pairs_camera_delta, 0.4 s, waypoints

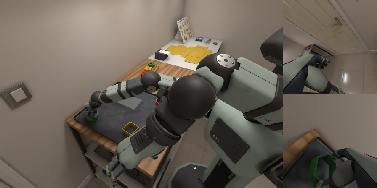R -304 123 884, 0 78 63, -76 -41 51, 65, tips 13 2 105, 20 79 106, 5 79 105, -8 34 52. L -15 156 322, 1 78 63, 94 -22 27, 81, tips 13 10 103, 18 -89 104, 3 -89 105, -11 -90 102. Base. Camera 1547, 0 -78 -63

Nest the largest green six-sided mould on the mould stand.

R: position x=+1 y=-50 z=-41 rotation rx=+0.0 ry=+0.0 rz=+0.0 grip=-15 thumb thumb_x=+0 thumb_y=+11 thumb_z=+0 index index_x=+0 index_y=-5 index_z=+1 middle middle_x=+0 middle_y=-6 middle_z=+0 ring ring_x=+0 ring_y=+0 ring_z=-2 | L: position x=+0 y=+0 z=+0 | base forward=+0 left=+0 turn_left=+0.0
